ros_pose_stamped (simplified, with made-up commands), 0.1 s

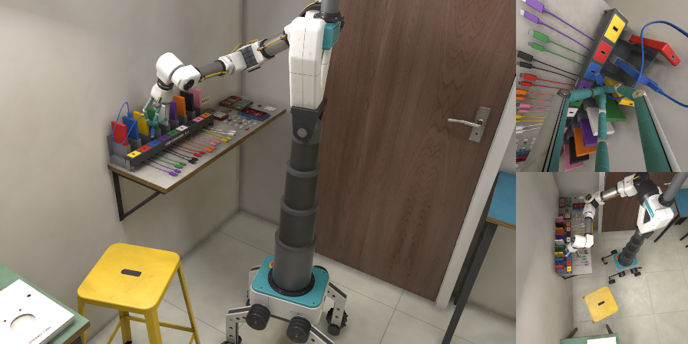R 632 -46 974, 41 -16 -90, 88 -19 44, 0, tips 0 -1 199, 5 4 201, -5 4 201. Base. Camera -278 1327 1737, 27 -81 -52, -94 -34 4
pose: {position: {x: 0.6319, y: -0.0457, z: 0.9740}, orientation: {x: 0.763, y: 0.605, z: 0.113, w: 0.196}}
gripper: {position: 0.0000}
thumb: {thumb_x: 0.0000, thumb_y: -0.0013, thumb_z: 0.1992}
index: {index_x: 0.0052, index_y: 0.0040, index_z: 0.2010}
middle: {middle_x: -0.0046, middle_y: 0.0038, middle_z: 0.2014}
base: {forward: 0.0000, left: 0.0000, turn_left: 0.000}

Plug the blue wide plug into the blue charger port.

pose: {position: {x: 0.6328, y: -0.0458, z: 0.9718}, orientation: {x: 0.763, y: 0.605, z: 0.115, w: 0.198}}
gripper: {position: 0.0395}
thumb: {thumb_x: 0.0000, thumb_y: 0.0200, thumb_z: 0.1894}
index: {index_x: -0.0242, index_y: -0.0145, index_z: 0.1842}
middle: {middle_x: 0.0259, middle_y: -0.0148, middle_z: 0.1845}
base: {forward: 0.0000, left: -0.0002, turn_left: 0.000}
